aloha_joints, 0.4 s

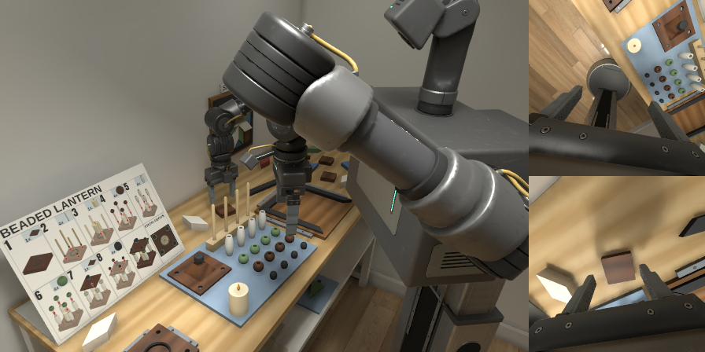R joints 87 67 -112 91 -65 -2 -8, 443 -538 63, -1 0 -100, -85 -52 0, 73. L joints 124 -3 -92 124 -67 26 -138, 317 -18 333, 0 0 -100, 0 -100 0, 110. Torso joints 786. Base. Camera 457 646 779, -12 -87 -47, -99 12 3
[2.163, -0.056, -1.599, 2.158, -1.167, 0.448, -2.413, 1.00, 1.515, 1.176, -1.963, 1.592, -1.132, -0.027, -0.135, 0.66, 0.786, 0.000, 0.000, 0.000]

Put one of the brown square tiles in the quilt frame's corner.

[2.163, -0.056, -1.599, 2.159, -1.167, 0.448, -2.412, 1.00, 1.511, 1.189, -1.957, 1.642, -1.135, -0.055, -0.088, 0.66, 0.786, 0.000, 0.000, 0.000]
